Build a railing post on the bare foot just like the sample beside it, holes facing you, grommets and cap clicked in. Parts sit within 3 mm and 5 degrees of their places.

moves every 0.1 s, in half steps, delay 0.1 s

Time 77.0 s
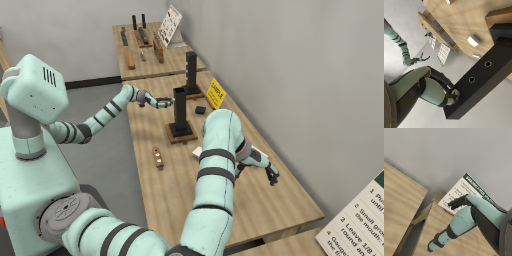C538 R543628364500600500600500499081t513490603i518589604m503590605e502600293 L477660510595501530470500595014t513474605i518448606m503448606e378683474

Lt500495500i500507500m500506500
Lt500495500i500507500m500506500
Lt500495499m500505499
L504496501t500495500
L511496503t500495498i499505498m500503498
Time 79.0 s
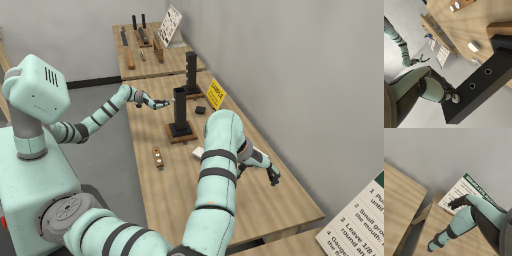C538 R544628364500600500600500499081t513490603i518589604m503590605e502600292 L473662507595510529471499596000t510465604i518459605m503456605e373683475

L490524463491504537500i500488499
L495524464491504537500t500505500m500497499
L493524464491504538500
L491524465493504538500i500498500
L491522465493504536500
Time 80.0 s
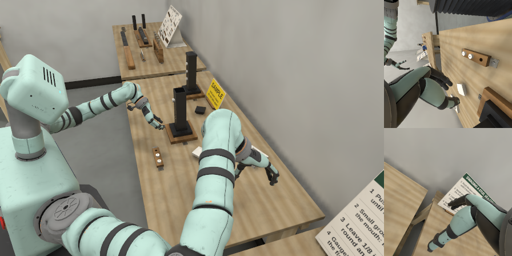C538 R543628364500600500600500499081t513490603i518589604m503590605e502600293 L467679487566573517479497598028t513481605i518440606m503441605e369667487

L495524464493504536500
L495524464491504538500
L495524466491504537500
L495526466493504536500
L495526464493504536500
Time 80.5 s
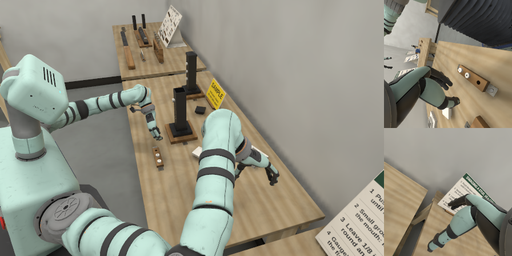C538 R543628364500600500600500499081t513490603i518589604m503590605e502600293 L465687477537592508483498599028t513481605i518440606m503441605e377660489

L495524464493504536500
L495524466492502534500
L497524470493502532500
L496528480497502522500
L496530489497502511500
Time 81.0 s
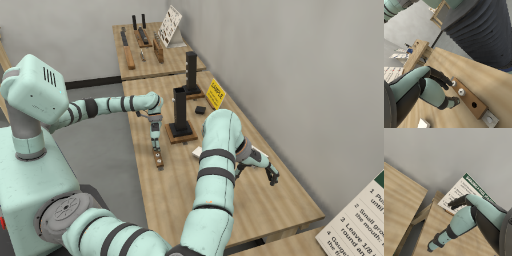C538 R543628364500600500600500499081t513490603i518589604m503590605e502600293 L464695468505600501487500599028t513481605i518440606m503441605e389656488

L496518495
L497504497
hold
hold
L500508500
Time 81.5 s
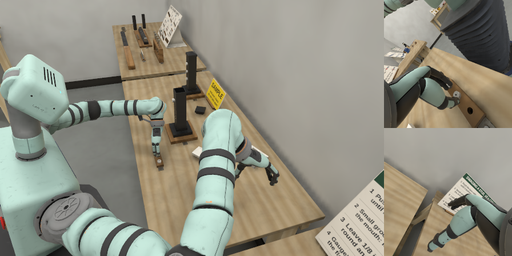C538 R543628364500600500600500499081t513490603i518589604m503590605e502600292 L463700466500600500488500599028t513481605i518440606m503441605e391658487

L500518500
L498520501
L497516499
L497508499
hold
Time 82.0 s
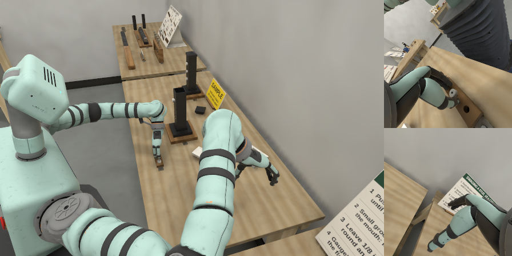C538 R544628364500600500600500499081t513490603i518589604m503590605e502600292 L463704466500600500487500599028t513481605i518440606m503441605e391660485

hold
Lt500496500i500504500m500503500
Lt500494500i500507500m500505500
Lt500494500
Lt500495500i500507500m500505500
Lt500495500i500507500m500505500
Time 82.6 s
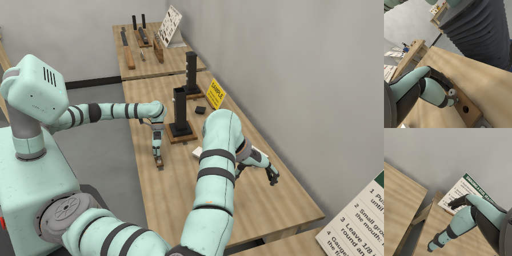C538 R544628364500600500600500499081t513490603i518589604m503590605e502600292 L463705466500600500487500599019t513476605i518446606m503445605e391661485

Lt500495500i500507499m500505500
Lt500500499i500503499m500505500
Lt500495499i499505499m500501500
Lt501490497i499507498m500501499
Lt501484495i499510496m500502498
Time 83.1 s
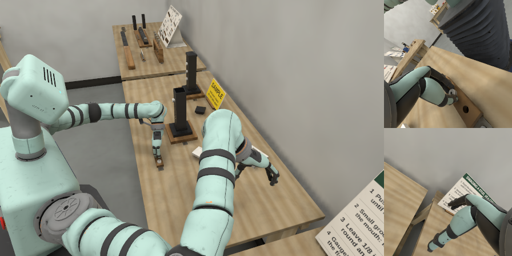C538 R544628364500600500600500499081t513490603i518589604m503590605e502600293 L463705466500600500488500599013t513475605i518450606m503450606e391660485

Lt502483495i499511496m500504498
Lt501487496i499509497
L497498499t501489497i500508498m501503499
hold
hold
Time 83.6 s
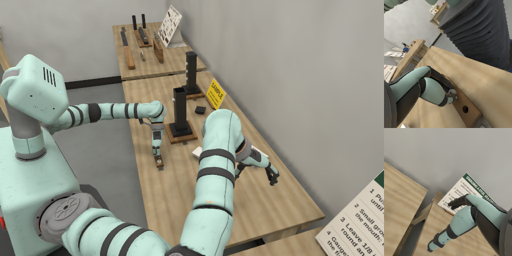C538 R543628364500600500600500499081t513490603i518589604m503590605e502600293 L463705466500600500487500599010t513473605i518451606m503449605e391660485

L498474501501500497500t501487496i499509496m500504498
L497452505502500493500t501486495i498510496
L499454515503498482500t501489497i499507497
L500464525505496471500m500503499
L500472532506496467500
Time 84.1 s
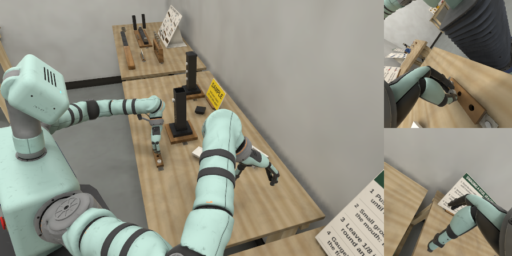C538 R544628364500600500600500499081t513490603i518589604m503590605e502600292 L464698468507600501487499599010t512473605i518451606m503449605e388658487

L502476533508498466500
L502478533507498464500
L502478533507496464500
L502478533509496463500
L502480531509496463500t502489497e469534487
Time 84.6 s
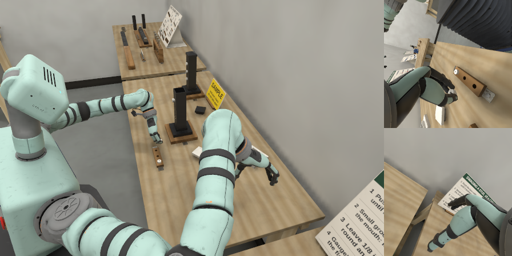C538 R543628364500600500600500499081t513490603i518589604m503590605e502600292 L466691477538592509483498599010t512473605i519451606m503449605e377662488

L502480531507498464500
L502480533507498464500t502488496i499508497m501504498
L502480533509496463500t502487496i498509497m501505498
L503480530509496463500t502485495i498510496
L503480530507496464500m500505498
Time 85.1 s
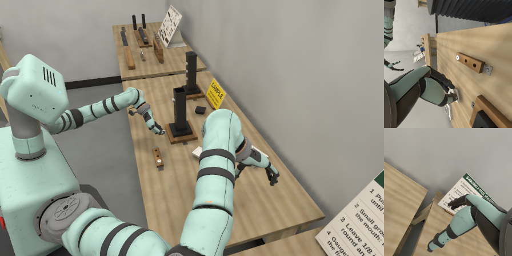C538 R543628364500600500600500499081t513490603i518589604m503590605e502600293 L468686487567572517479496598010t513473605i518451606m504449605e368670485

L504480532507496464500
L504482532509496463500i500510497
L504482532509496463500
L504480532507496464500
L504480532507496464500
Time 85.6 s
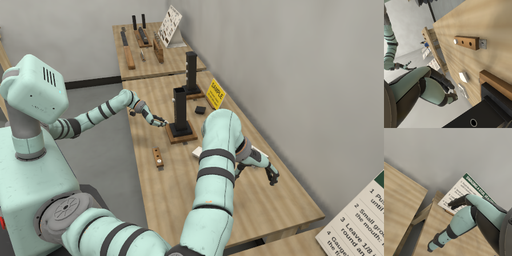C538 R543628364500600500600500499081t513490603i518589604m503590605e502600293 L470680496586544524475497597010t513473604i518451606m503449605e366679478

L506480532509496463500
L506482532509496463500
L505482530508496466500
L507484527507496468500
L516488522503498478500t502487496i498509497
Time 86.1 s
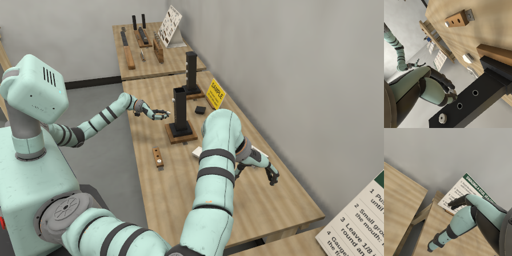C538 R543628364500600500600500499081t513490603i518589604m503590605e502600293 L472674505595511528472499596010t513473604i519452606m503449605e371687471

L524490515503498489500t502489497i498508497
L517494507503498495500t502490497i499507497m500504498
hold
hold
hold
